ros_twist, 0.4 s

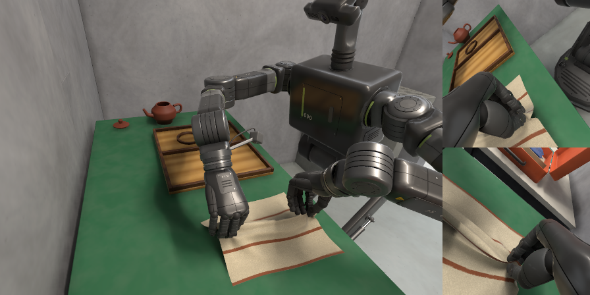R 567 187 45, 1 2 -100, 17 98 2, 0, tips 14 33 123, 20 47 124, 4 45 125, -12 47 122, -28 49 109. L 372 222 47, 0 -2 -100, 17 99 -2, 0, tips 15 -36 124, 20 -48 125, 4 -45 125, -12 -47 122, -28 -49 110. Base. Camera 788 481 466, -46 -73 -51, -86 51 4

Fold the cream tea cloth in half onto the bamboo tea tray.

right_twist: {linear: {x: -0.001, y: -0.026, z: 0.158}, angular: {x: 0.00, y: 0.00, z: 0.00}}
right_gripper: {position: 0.000}
right_thumb: {thumb_x: 0.000, thumb_y: 0.000, thumb_z: 0.000}
right_index: {index_x: -0.001, index_y: -0.003, index_z: -0.003}
right_middle: {middle_x: 0.000, middle_y: 0.000, middle_z: 0.000}
right_ring: {ring_x: 0.000, ring_y: 0.000, ring_z: 0.000}
right_little: {little_x: 0.000, little_y: 0.000, little_z: 0.000}
left_twist: {linear: {x: 0.002, y: -0.024, z: 0.159}, angular: {x: 0.00, y: 0.00, z: 0.00}}
left_gripper: {position: 0.000}
left_thumb: {thumb_x: 0.000, thumb_y: 0.000, thumb_z: 0.000}
left_index: {index_x: 0.000, index_y: 0.000, index_z: 0.000}
left_middle: {middle_x: 0.000, middle_y: 0.000, middle_z: 0.000}
left_ring: {ring_x: 0.000, ring_y: 0.000, ring_z: 0.000}
left_little: {little_x: 0.000, little_y: 0.000, little_z: 0.000}
cmd_vel: {linear: {x: 0.000, y: 0.000}, angular: {z: 0.000}}
